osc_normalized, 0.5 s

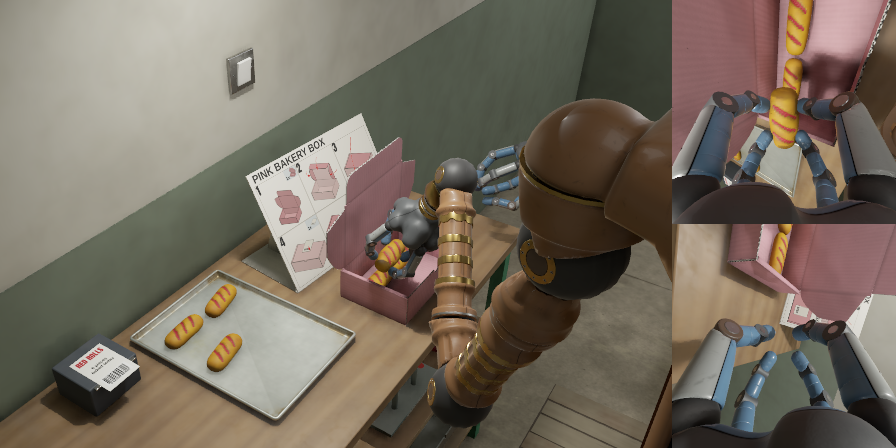R 724 -300 1001, 57 60 -56, 79 -20 58, 42, tips 0 -31 179, 30 0 179, 0 30 179, -30 0 179. L 661 40 976, 46 16 -87, -26 -92 -31, 56, tips 0 37 179, 39 0 178, 0 -39 179, -38 0 179. Base. Camera -320 846 1936, 68 -46 -57, -56 -83 0

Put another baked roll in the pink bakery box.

[0.000, 0.000, 0.000, 0.000, 0.000, 0.000, 0.57, 0.000, 0.000, 0.000, 0.000, 0.000, 0.000, 0.000, 0.000, 0.000, 0.000, 0.000, 0.000, 0.213, -0.604, -0.085, -0.037, 0.142, -0.086, 0.44, 0.000, 0.000, 0.000, 0.000, 0.000, 0.000, 0.000, 0.000, 0.000, 0.000, 0.000, 0.000, 0.000, 0.000, 0.000]
